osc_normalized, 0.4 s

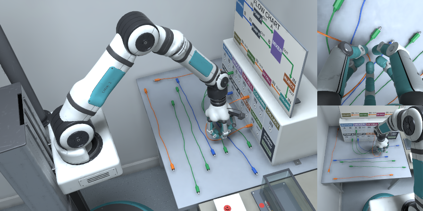R 584 16 68, -1 -22 -98, -93 37 -7, 24, tips 0 -20 147, 19 -6 146, 12 16 146, -12 16 147, -19 -6 147. Camera 163 -771 1170, 16 68 -72, 94 -33 -10

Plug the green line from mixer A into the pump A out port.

[0.018, -0.169, -0.161, 0.010, 0.008, -0.085, 0.70, 0.000, 0.000, 0.000, 0.000, 0.000, 0.000, 0.000, 0.000, 0.000, 0.000, 0.000, 0.000, 0.000, 0.000, 0.000]
